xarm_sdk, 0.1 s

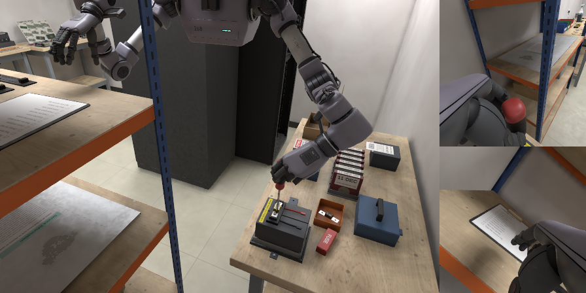R 536 -224 543, 26 -1 -97, 97 5 26, 96, tips 15 -12 123, 26 105 124, 5 106 125, -16 106 122, -40 102 103. L 493 395 281, -30 -37 -88, -81 59 2, 25, tips 15 -27 124, 22 -67 125, 5 -66 125, -12 -43 56, -28 -41 51. Base. Camera 1145 476 755, -79 -33 -52, -39 92 0
right.set_servo_cartesian([536.1, -223.7, 543.1, 165.2, 1.5, 92.8])
right.set_gripper_position(850)
right.move_thumb(15.0, -12.0, 123.1)
right.move_index(25.9, 105.4, 124.4)
right.move_middle(5.0, 106.3, 125.3)
right.move_ring(-16.1, 106.2, 121.7)
right.move_little(-39.7, 102.0, 103.2)
left.set_servo_cartesian([492.5, 394.8, 280.5, 178.5, -28.4, -125.2])
left.set_gripper_position(219)
left.move_thumb(14.9, -26.8, 124.0)
left.move_index(22.3, -67.1, 125.0)
left.move_middle(5.0, -65.9, 124.8)
left.move_ring(-11.8, -43.2, 55.6)
left.move_little(-27.8, -40.5, 50.8)
base.move(0.0, 0.0, 0.0)

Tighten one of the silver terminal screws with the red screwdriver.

right.set_servo_cartesian([535.9, -223.7, 542.9, 165.1, 1.6, 92.8])
left.set_servo_cartesian([490.1, 393.6, 285.6, 179.3, -28.6, -97.6])
left.set_gripper_position(87)
left.move_thumb(18.9, -62.7, 109.1)
left.move_index(20.3, -47.5, 118.3)
left.move_middle(5.0, -48.5, 117.3)
left.move_ring(-11.6, -43.3, 55.6)
left.move_little(-27.6, -40.6, 50.8)
